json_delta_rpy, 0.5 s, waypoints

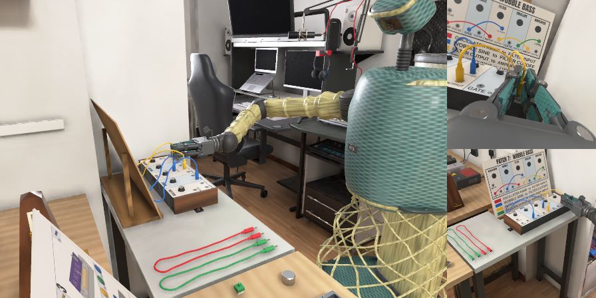R 847 -143 85, 94 35 0, 35 -94 1, 10. Base. Camera 846 1029 471, -15 -94 -31, -99 16 -1

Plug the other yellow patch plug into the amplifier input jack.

{"arm": {"position": {"x": 0.3, "y": 0.4, "z": -10.2}, "rotation": {"roll": 0.0, "pitch": 0.4, "yaw": 0.1}, "grip": 0.00}, "base": {"forward": -0.2, "left": 0.0, "turn_left": 0.0}}
